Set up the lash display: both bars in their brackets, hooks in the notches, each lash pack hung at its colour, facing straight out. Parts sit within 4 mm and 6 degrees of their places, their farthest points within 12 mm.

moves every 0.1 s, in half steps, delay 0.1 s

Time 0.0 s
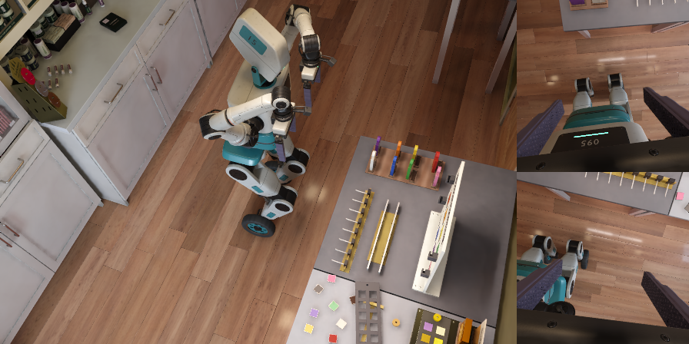C557 R480865512500600500469500405128e413834517 L507871578500600500469500405128e498829648

hold
R500496500 L500496500
R500484500e500484500 L500484500e500484500
R500468500e500466500 L500468500e501466502
R500456500e500456500 L500456500e500458500
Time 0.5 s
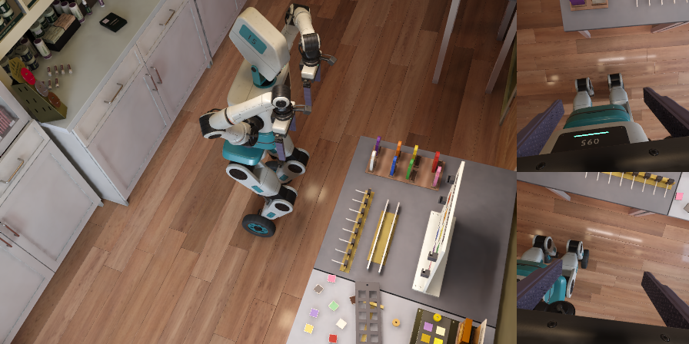C557 R480863512500600500469500405128e414833517 L507868578500600500469500405128e498828648

R500448500e504456502 L500448500e499458496
R500450500e504456502 L500450500e499460496
R500458500e500460500 L500458500e499460498
R500462500e500460500 L500462500e500460500
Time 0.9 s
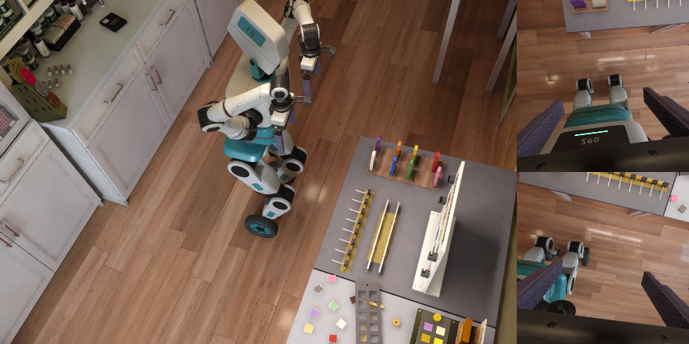C557 R480852512500600500469500405128e414823518 L507858578500600500469500405128e497819648

R500462500e500460500 L500460500e500460500
R500460500e500460500 L500460500e500460500
R500462500e499460498 L500462500e500460500
R500468500e496462498 L500470500e501458504
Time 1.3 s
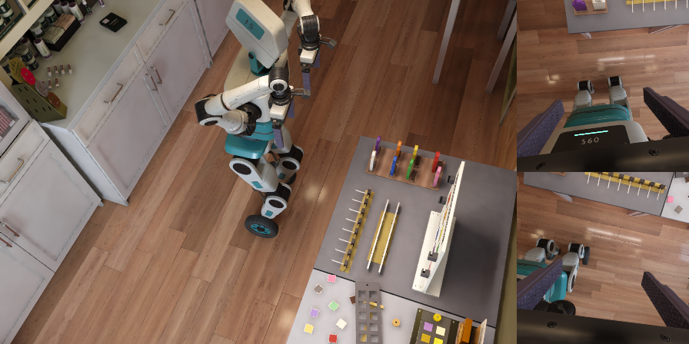C557 R480843512500600500469500405128e414814518 L507849578500600500469500405128e497810647

R500482500e495472496 L500482500e502466506
hold
hold
hold
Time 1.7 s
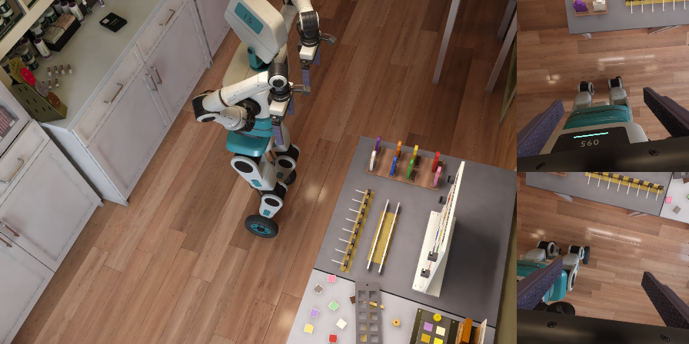C557 R480840512500600500469500405128e413808517 L507846578500600500469500405128e498803648

hold
hold
B500500498
B500500492
B500500484
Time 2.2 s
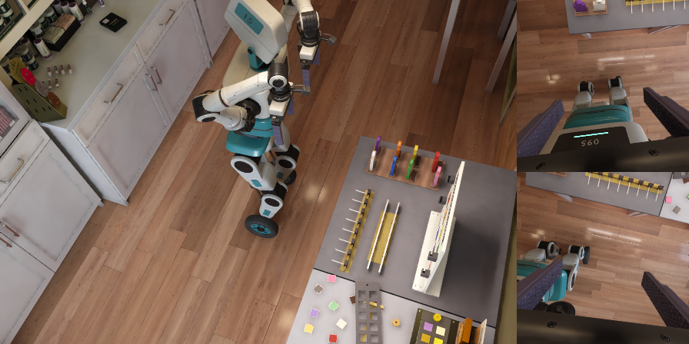C557 R479840512500600500468500405128e413808517 L507845578500600500469500405128e498804648

B500500475
R497500500 B500500467
B500500459
B500500452
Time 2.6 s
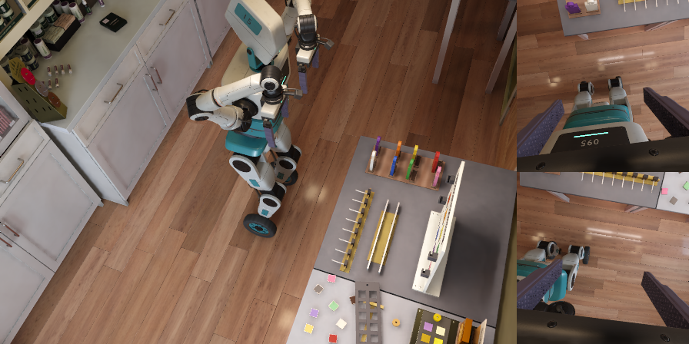C557 R472840509500600500462500408128e406808519 L504845573500600500462500408128e500804644

L499500498 B500500445
B500500439
B500500433
B500500429
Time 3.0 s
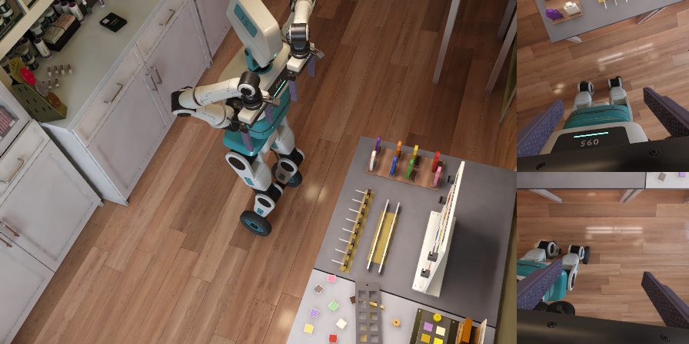C557 R454840506500600500447500415128e391808526 L496846563500600500447500415128e504804633

R497500500 B500500426
B500500423
B500500420
B500500419
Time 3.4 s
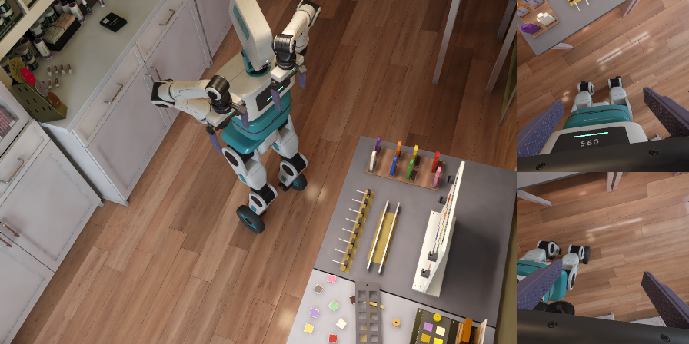C557 R428840505500600500429500430128e372809540 L483846552500600500429500429128e506804618

B500500420
B500500421
B500500422
B500500424
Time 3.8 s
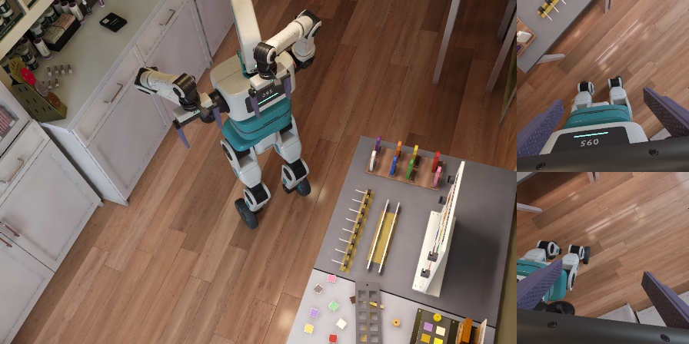C557 R402840512500600500414500449128e355809559 L466846543500600500414500449128e505804602

B500500428
B500500433
B500500438
R502498499 B500500444
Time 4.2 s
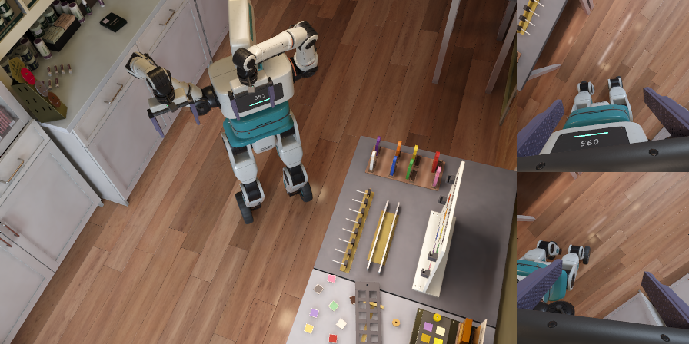C557 R380840523500600499405500470128e345809579 L449846539500600500405500469128e501804588

B500500450
B500500457
B500500465
B500500473
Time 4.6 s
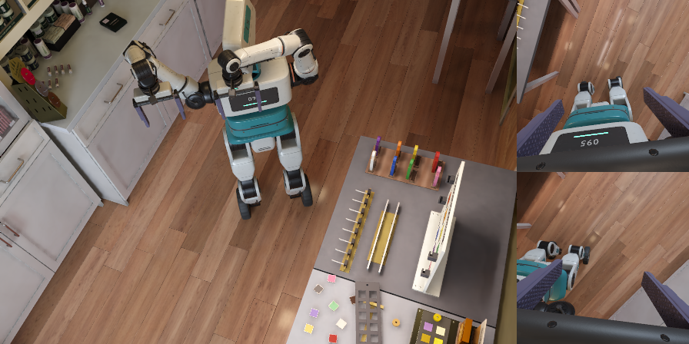C557 R366840533500600499401500485128e340808594 L437846539500600500401500485128e496804579

R502500499 B500500481
L502500499 B500500490
R502500499 B502500497
B508500500
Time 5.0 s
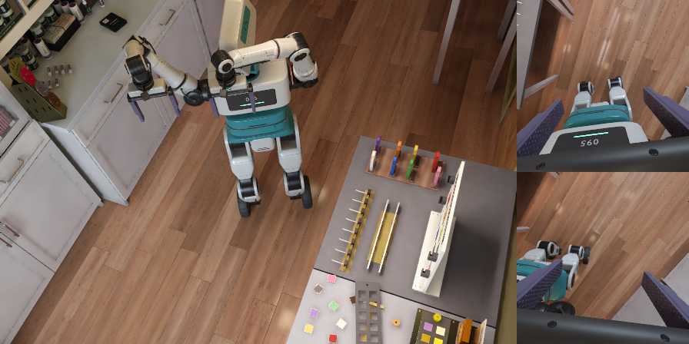C557 R361840538500600499400500491128e339808601 L433845539500600500400500491128e493804575

L502500499 B518500500
B528500500
B537500500
B545500499
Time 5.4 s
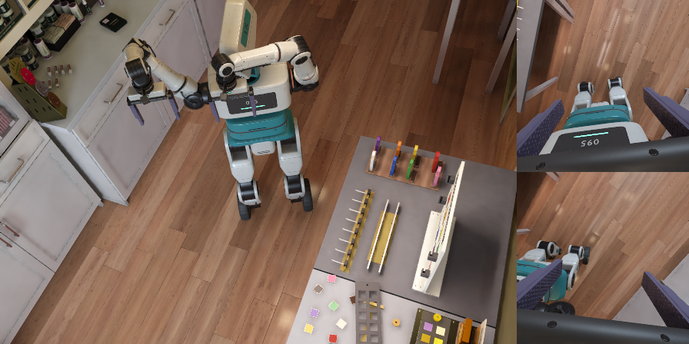C557 R362839531500600499400500491128e340808593 L433845533500600500400500491128e494804568

B552500499
B557500499
B562500500
B565500500
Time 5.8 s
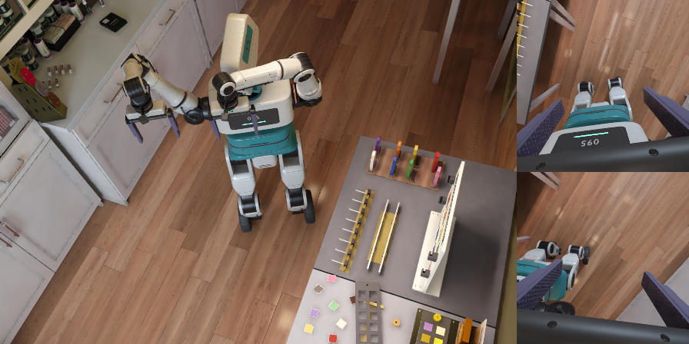C557 R364839509500600499400500491128e342808571 L435845510500600500400500491128e496804546

B567500499
B567500499
B566500499
B563500499
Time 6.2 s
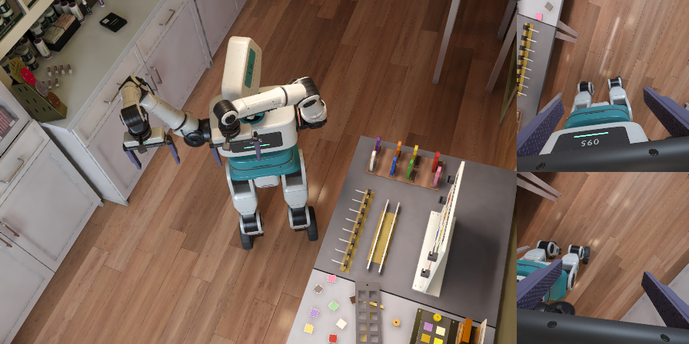C557 R366840479500600500400500492128e345808542 L438845480500600500400500491128e499804516

B559500499
B553500500
B547500500
B539500500
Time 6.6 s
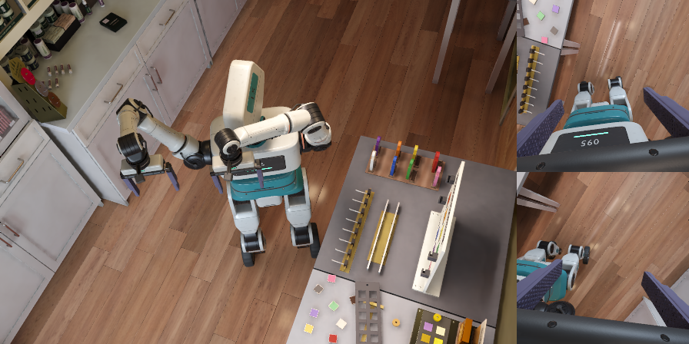C557 R368840453500600500400500492128e347808516 L440846454500600500400500492128e501804490

B531500500
B521500500
B511500499
B503500501
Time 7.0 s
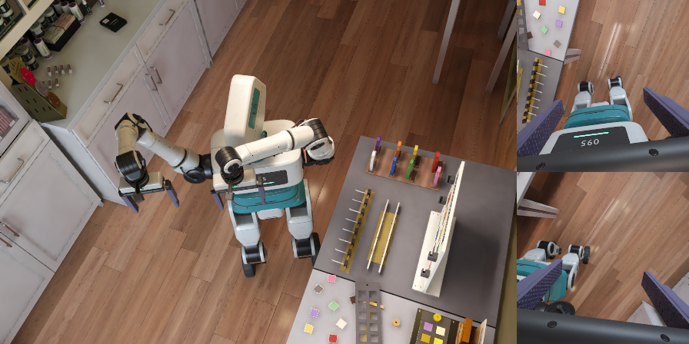C557 R369840439500600500400500492128e348808502 L441846439500600501400500492128e502804476

B500500507
B500500515
B500500523
B500500531
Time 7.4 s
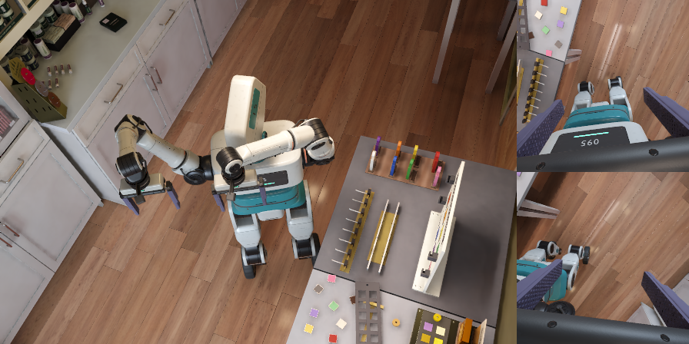C557 R371839437500600499401500490128e348808499 L443845439500600500401500490128e503804476

R502500499 B500500539
B501500546
L502500499 B501500552
R502500499 B500500558
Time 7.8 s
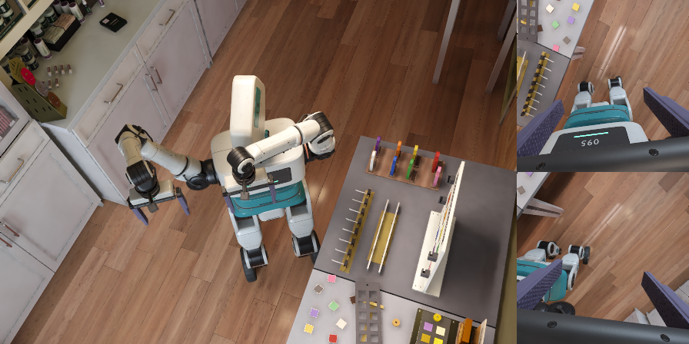C557 R381840428500600500402500478128e351808487 L451845439500600500402500478128e507804483

B500500564
B500500569
L503500500 B500500573
B500500576
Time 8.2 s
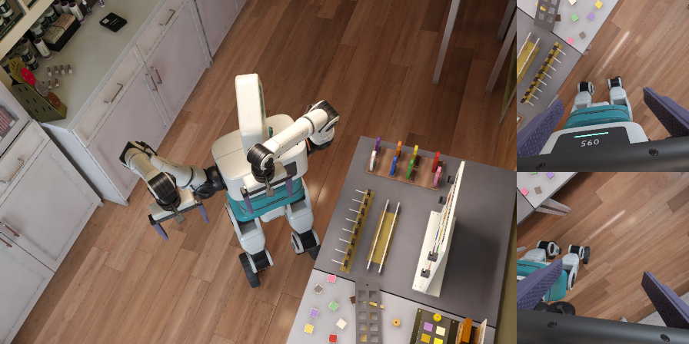C557 R399839417500600500408500460128e358808469 L466845441500600500409500460128e512804494

B500500579
B500500580
B500500581
B500500581
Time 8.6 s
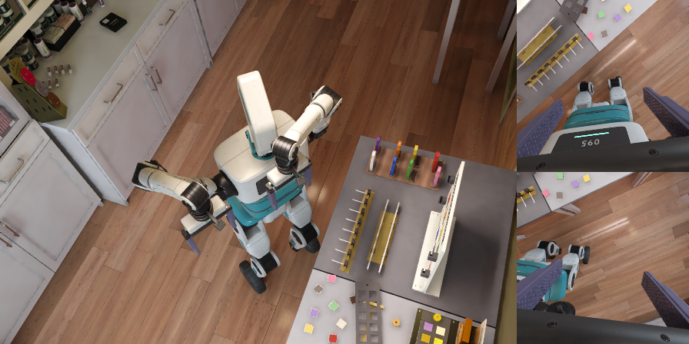C557 R424840407500600500421500439128e372808448 L484845447499600500421500439128e516804510

B500500581
R501500502 B500500579
B500500576
R500500500 B500500573
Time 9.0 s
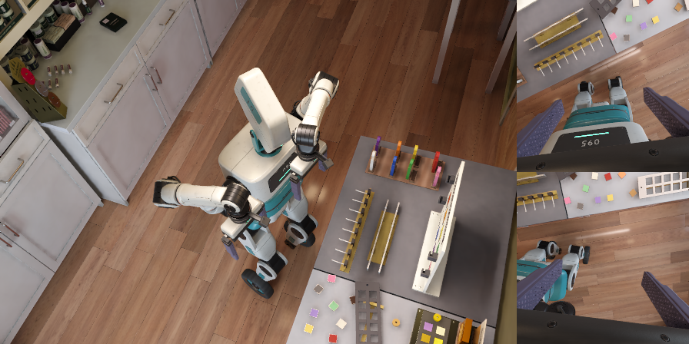C557 R452840405500600500438500421128e391808432 L500845458499600500438500421128e515804527

B500500569
B500500564
B500500559
B500500553
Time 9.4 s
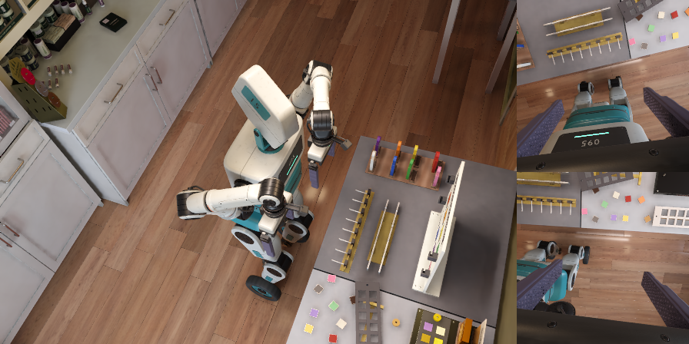C557 R475840408500600500457500410128e410808421 L511845470499600500457500410128e511804541

L499500498 B500500546
B500500538
R499500498 B500500531
B500500524
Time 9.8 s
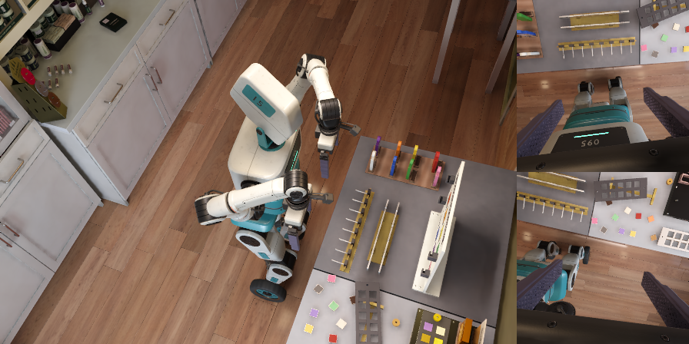C557 R490840413500600500470500405128e424808417 L516845479500600500470500405128e506804549

R497500500 B500500516
L499500498 B500500507
hold
hold
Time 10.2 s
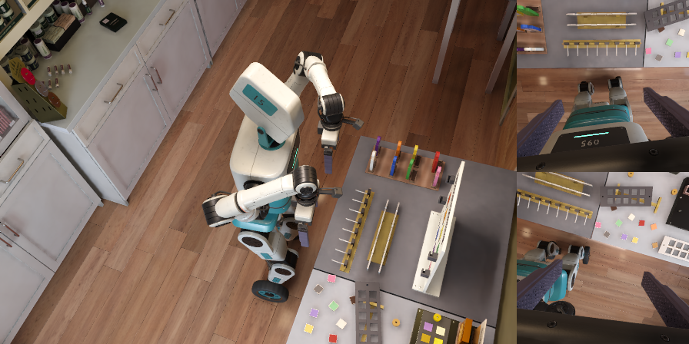C557 R495840415500600500475500403128e429808415 L518845483500600500475500403128e504804552

hold
R500500500
hold
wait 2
R502502499502502499500
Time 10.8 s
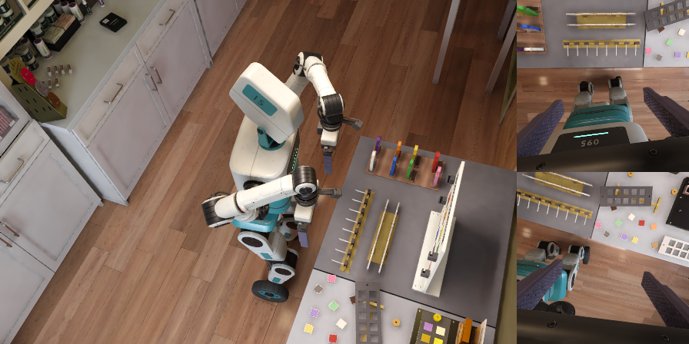C557 R495840415500600500475500403128e429808415 L518845483500600500475500403128e504804552

R505506494502506496500
R509510489502512493500
R514514485506518491500e486506498
R517520480506524488500e482506499
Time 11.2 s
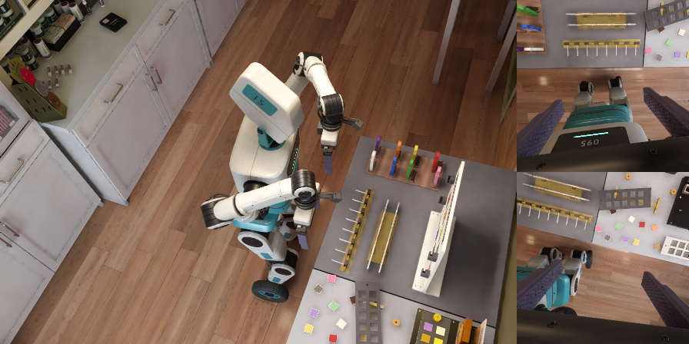C557 R497841413504600502469503405128e428809414 L518845483500600500475500403128e504804552

R521526475508530484500e478510494
R524530468511534482500e475516489
R527534463514538482500e472518488
R531538458517544480500e471520487
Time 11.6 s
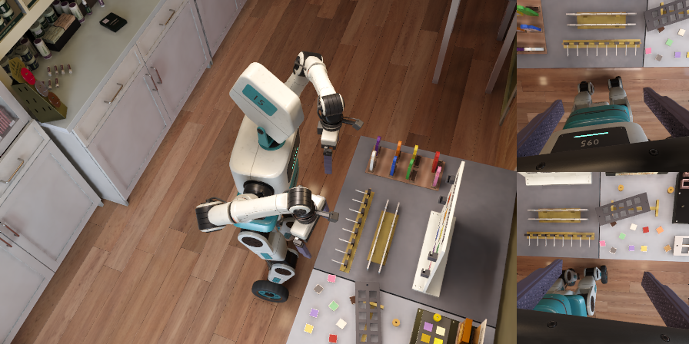C557 R501847407517598507448515416128e423812413 L518845483500600500475500403128e504804552

R534542455521548477500e466524488
R533544451522552476500e463528487
R532548449527554476500e462532485
R534552448531556475500e463536483
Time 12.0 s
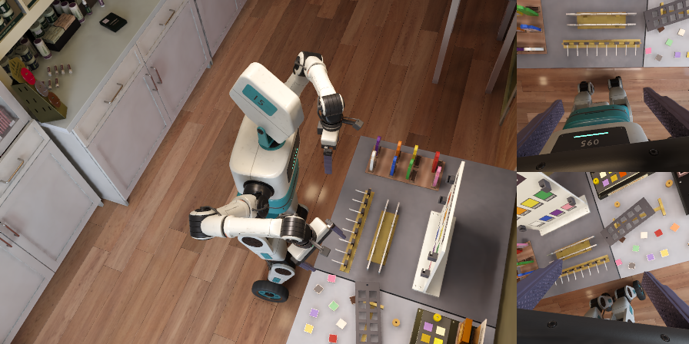C557 R509857396537592513426538445128e416817410 L518845483500600500475500403128e504804552

R536556447534560475500e463538483
R534558448538560475500e465540483
R533560451544560475500e465544483
R531564455547560476500e470546482
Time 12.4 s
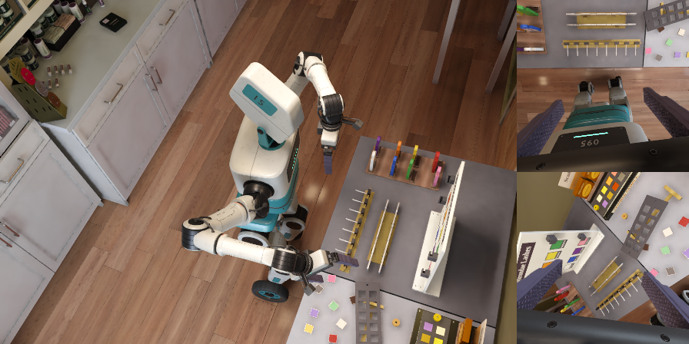C557 R516870385561578516422562496128e408825406 L518845483500600500475500403128e504804552

R529568459548560477500e471546484
R527568463551560478500e475548483
R525568470553558478500e478548484
R522568476555554480500e484546485
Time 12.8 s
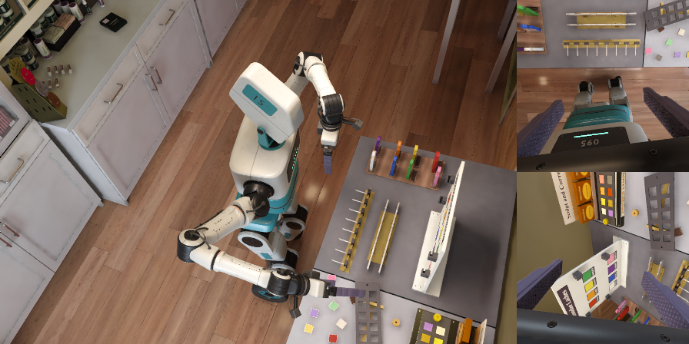C557 R523885376579560511444564553128e402836401 L518845483500600500475500403128e504804552

R520568483556552482500e488546484
R517568490555550484500e493544483
R514566495555548484500e494544485
R510564500554546486500e495542486
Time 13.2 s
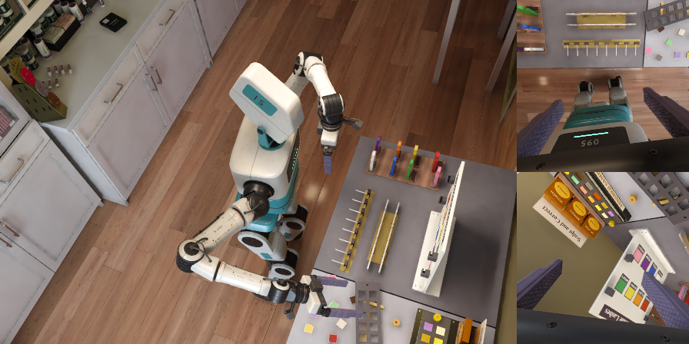C557 R527900373589545500481537591128e399847397 L518845483500600500475500403128e504804552

R506562505551542488500
R503558510549538489500
R501554514545536490500
R499548516541532492500e506530488
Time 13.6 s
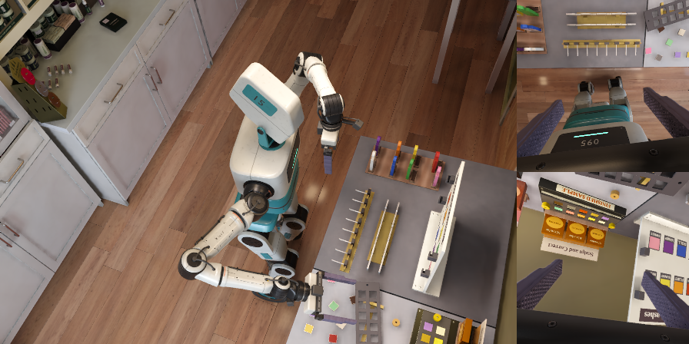C557 R528913375592538488513499599128e399856394 L518845483500600500475500403128e504804552

R495544516537528493500e507522490
R495540516532526494500
R495534516529522496500
R493528515525518497500
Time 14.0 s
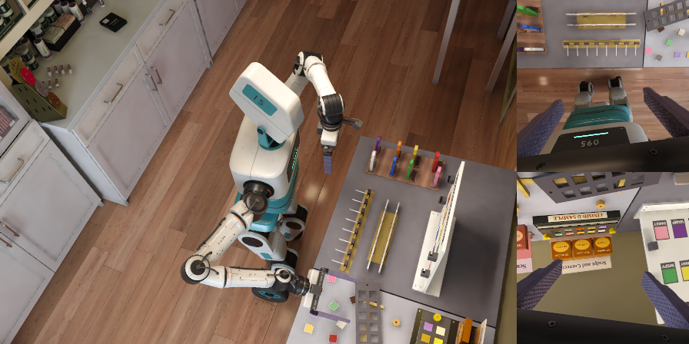C557 R528922379590538479533471590128e400863392 L518845483500600500475500403128e504803552

R494524512520516497500
R494518509515512497500
R496512508510508497500
R498506504
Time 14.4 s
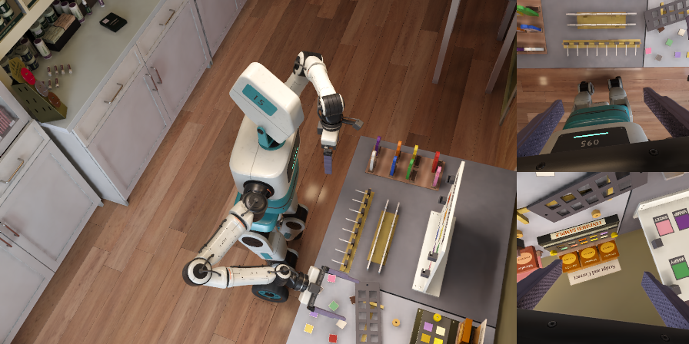C557 R526927381589539474542458581128e401866391 L518845483500600500475500403128e504804552

hold
R500500500501500502500
hold
hold
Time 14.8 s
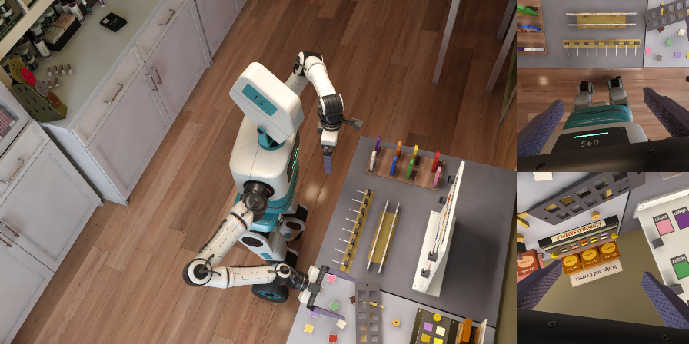C557 R526927382588539474543457579128e401866391 L518845483500600500475500403128e504804552

hold
L500502497498498501500
L502506493495494504500
L505512489491490509500
L505518484488484514500
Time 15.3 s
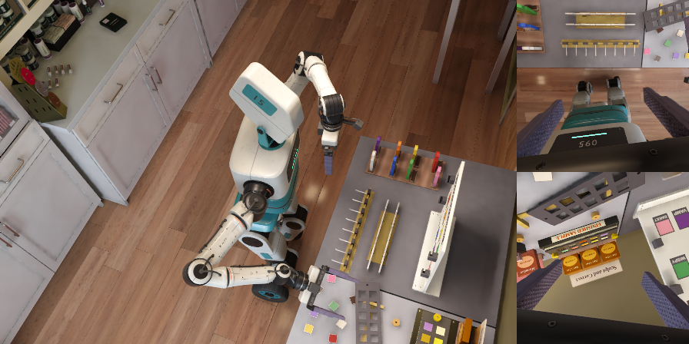C557 R526927382588539474543457579128e401866391 L518846482499600498477498403128e505804552

L507524475483476520500
L508528470479470525500
L508528467478462531500e552522537
L507528462477456539500e558530542
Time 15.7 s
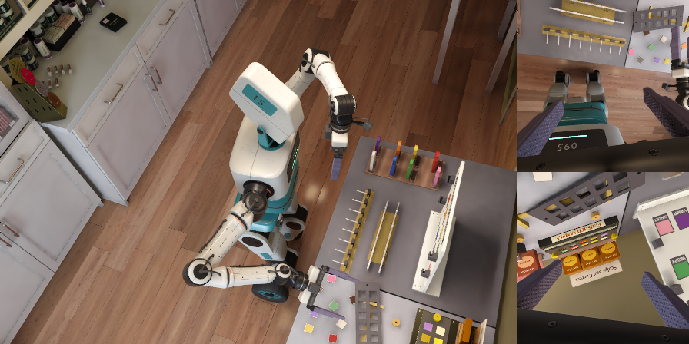C557 R526927382588539474543457579128e401866391 L520851477486598485496484401128e511806557

L509528459474450546500e560534548
L512526459477442554500e559540554
L516522461480436561500e561548557
L525518462483432569500e560556562
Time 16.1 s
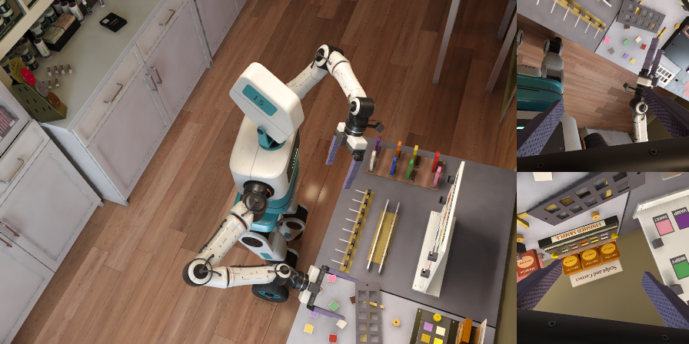C557 R526927382588539474543457579128e401866391 L522857468465584458541473413128e524813567

L532516466486428579500e556562566
L543518474491424586500e549568568
L554524483494424591500e542572571
L567530493496424597500e535578571
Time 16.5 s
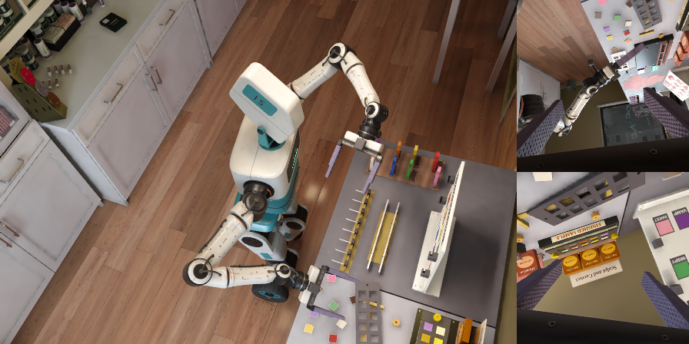C557 R526927382588539474543457579128e401866391 L529862461456554428587506451128e537827581

L576542506501424600500e526580573
L580554518503426602500e516580573
L580568531504428604500e506578570
L576584543504430601500e497572567
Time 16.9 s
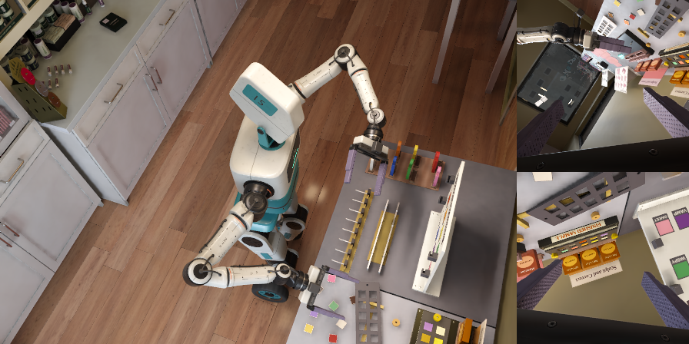C557 R526927382588539474543457579128e401866391 L545871462475525406570571501128e542844597

L569594554506434597500e490570561
L556604563506436592500
L541606569505440585500
L526608573508444579500
